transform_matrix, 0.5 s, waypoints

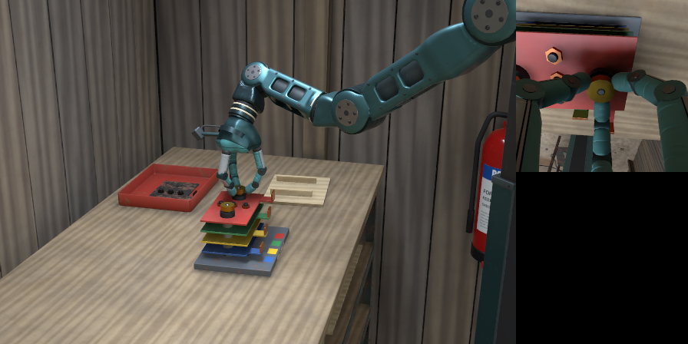R 327 -477 982, 0 0 -100, -93 -36 0, 25, tips 0 -22 151, 18 10 151, -17 10 152. Base. Camera 1002 844 1555, -45 -82 -34, -88 48 0
matrix: 0.359 -0.933 -0.001 0.327 -0.933 -0.359 0.001 -0.477 -0.001 0.001 -1.000 0.982; gripper: 0.025; thumb: 0.000 -0.022 0.151; index: 0.018 0.010 0.151; middle: -0.017 0.010 0.152
base: 0.000 0.000 0.000

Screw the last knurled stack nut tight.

matrix: -0.571 -0.821 -0.001 0.328 -0.821 0.571 -0.005 -0.476 0.005 -0.002 -1.000 0.983; gripper: 0.008; thumb: 0.000 -0.008 0.145; index: -0.001 0.000 0.141; middle: 0.002 0.000 0.141
